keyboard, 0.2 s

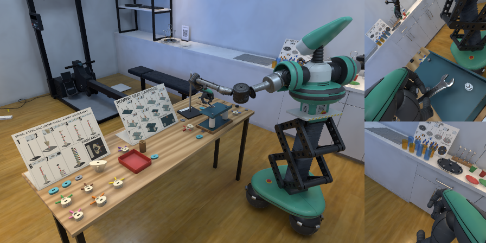R 1024 771 2127, -29 94 19, 54 -1 84, 34, tips 16 13 110, 15 80 110, 6 44 74, -10 40 66, -21 39 60. L 180 775 1624, 0 100 1, -87 0 -50, 3, tips 18 -33 107, 18 -57 108, 7 -45 63, -10 -43 56, -22 -42 51. Base. Camera 940, 0 49 87, 100 -1 0

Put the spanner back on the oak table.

L> a1 r1 w3 q9 x3
